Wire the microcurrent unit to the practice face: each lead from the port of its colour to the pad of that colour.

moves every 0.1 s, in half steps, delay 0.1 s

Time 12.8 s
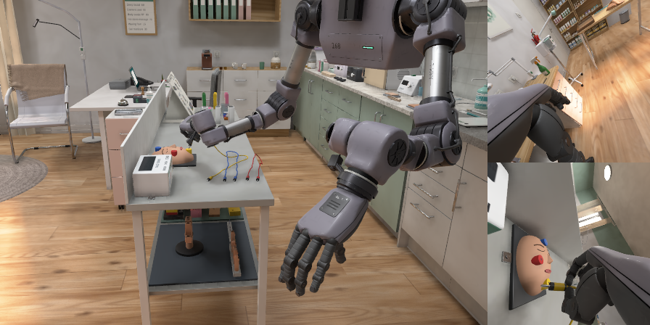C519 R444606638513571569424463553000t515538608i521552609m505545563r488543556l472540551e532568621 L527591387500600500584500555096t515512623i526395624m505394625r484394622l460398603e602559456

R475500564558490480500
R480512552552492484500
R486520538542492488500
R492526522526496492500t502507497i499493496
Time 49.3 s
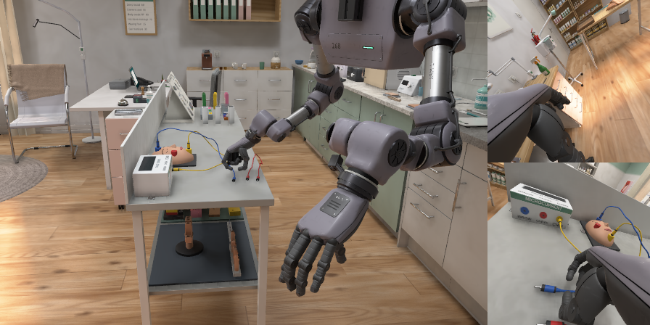C519 R490630605497597477408507540008t516530608i522563609m505544574r489540566l473537559e582556643 L527591387500600500584500555096t515512623i526395624m505394625r484394622l460398603e602559456

hold
hold
R496512488
R492522480500502502500
R492530480
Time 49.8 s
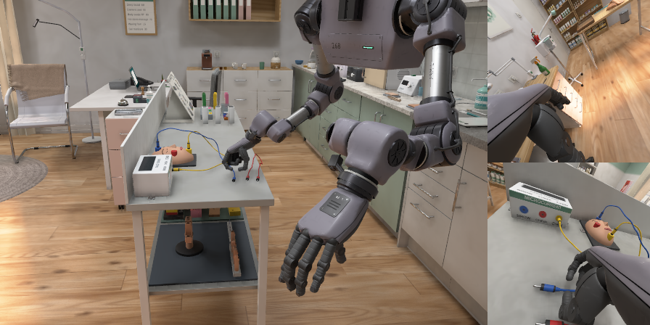C519 R490631605497597478408507540008t516530608i522563609m505544574r489540566l473537559e582556642 L527591387500600500584500555096t515512623i526395624m505394625r484394622l460398603e602559456

R498530490
R500524498
R500518500
hold
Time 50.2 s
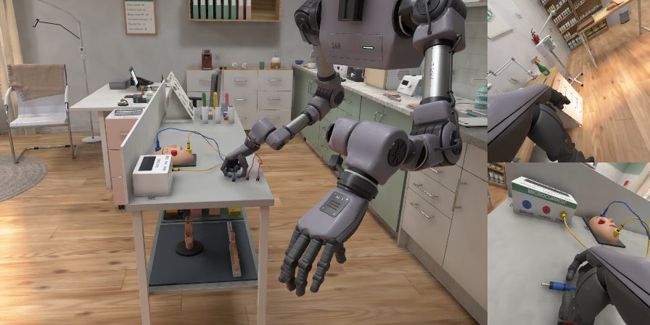C519 R489637602496597478409506541008t516530608i522563609m505544574r489540566l473537559e582560637 L527591387500600500584500555096t515512623i526395624m505394625r484394622l460398603e602559456

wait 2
R500500500i500499501
R500498500t500504500i500496500
hold
Rt500504500i500495500
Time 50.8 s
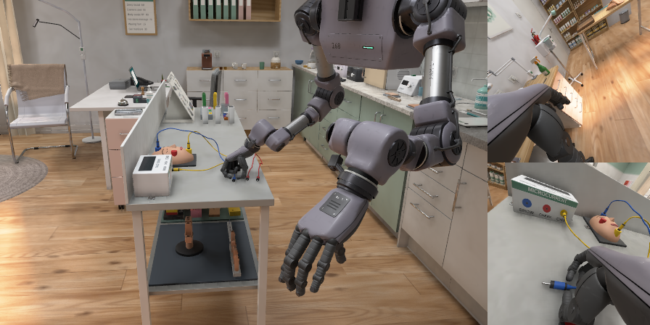C519 R488638602496597478409506541007t516531608i522562610m505544574r489540566l473537559e582560636 L527591387500600500584500555096t515512623i526395624m505394625r484394622l460398603e602559456

Rt500503500i500496500
Ri500496500
Rt500503500i500495500
Rt500503500i500495500
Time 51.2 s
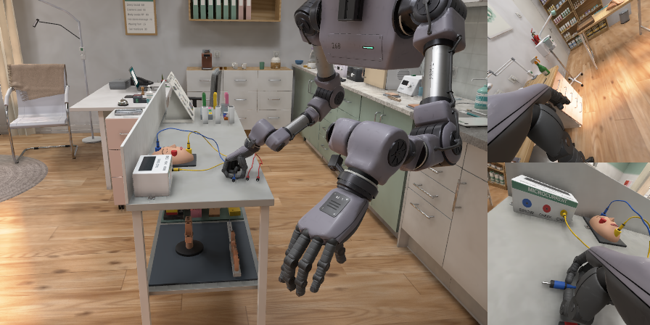C519 R488638602496597478409506541000t516535608i522556609m505544574r489540566l473537559e582560636 L527591387500600500584500555096t515512623i526395624m505394625r484394622l460398603e602559456

Rt500499500i500500499
Rt500502498i500499498m500500499r500500499
Rt501505497i500497497m500500497r500500497l500500498
Ri500495497
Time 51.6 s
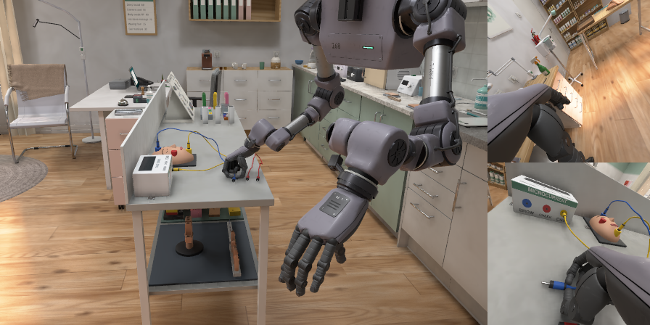C519 R488638602496597478409506541000t515535608i522554609m505544574r489540566l473537559e582560636 L527591387500600500584500555096t515512623i526395624m505394625r484394622l460398603e602559456

Rt501505498m500500497r500500497l500500497
Ri500495498m500500497r500500497
Ri500495498m500500497l500500498
R500498500t501506498i499493497m500500497r500500497l500500498
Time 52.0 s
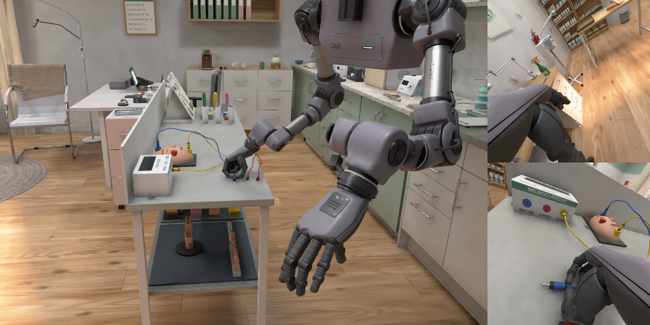C519 R488638602496597478409506541000t515537607i521554609m505544570r489540562l473537556e582560636 L527591387500600500584500555096t515512623i526395624m505394625r484394622l460398603e602559456

R500492500t501508497i499492496m500500497r500501497l500500498
R500482500m500500497l500501498
R496470496498504498500t502508497i499492495m500500497r500501497l500501498
R492460492496512496500i499493496m500500497r500501498l500501498
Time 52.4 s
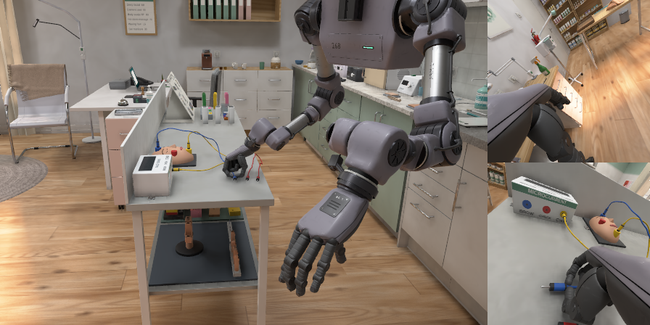C519 R488636602496597478409506541000t514538607i521553609m505544567r488541558l473537554e582560637 L527591387500600500584500555096t515512623i526395624m505394625r484394622l460398603e602559456

R484460482494526492500t502504499i500495498r500501498l500501498
R476460472490542490500t502503499i500496498m500501498r500501499
R468468460488552486500i500495497m500501499r500501500l500501499
R464474456488558484500t502504498m500501500l500501500
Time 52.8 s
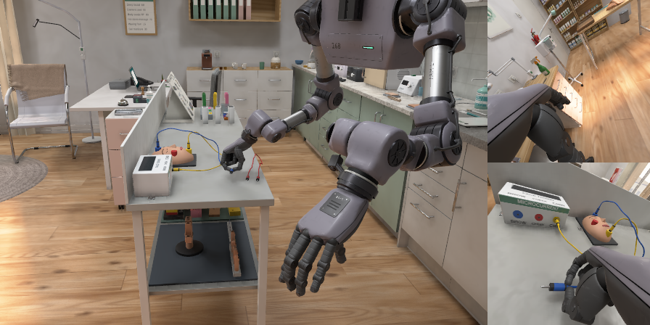C519 R485628599497596474417512555000t515538608i521553610m505544564r488542556l473539552e580562634 L527591387500600500584500555096t515512623i526395624m505394625r484394622l460398603e602559456

R460480452488558484500t502506498i500494497
R458486452488558484500t502507497i500493496l500501500
R456492452486560484500t501506498i499494497m500500499r500500499
R454494452486558484500t502506497i500493496
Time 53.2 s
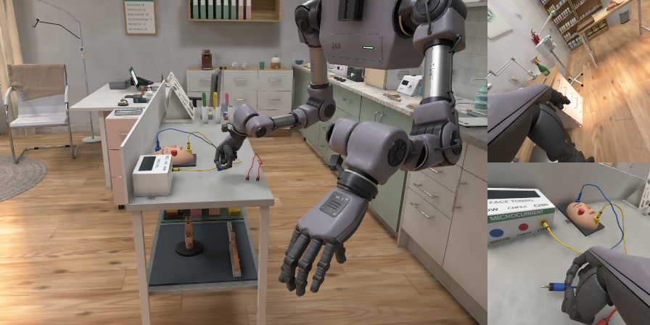C519 R477624590494594467448526581000t515538608i521553610m505545564r488543556l472540551e569571619 L527591387500600500584500555096t515512623i526395624m505394625r484394622l460398603e602559456

R452500452488558484500t502507497i499492495
R452504452488558484500t502508496i499491494
R448508452488558484500t502509496
R448512458488556484500
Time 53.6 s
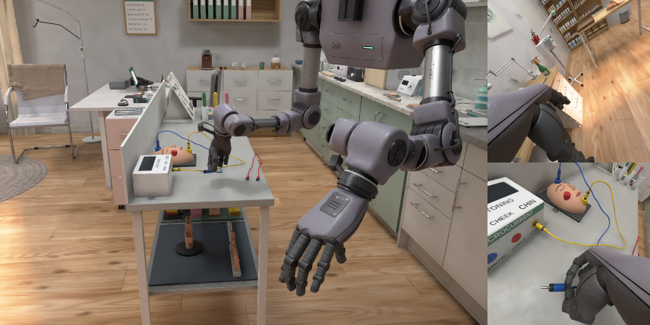C519 R467623579489591461489538592000t514538608i521552610m505545562r488543556l472540551e552574605 L527591387500600500584500555096t515512623i526395624m505394625r484394622l460398603e602559456

R450516466488552486500
R456518474490542488500t503509496i499491494
R466518484494528492500
R474514492496518496500
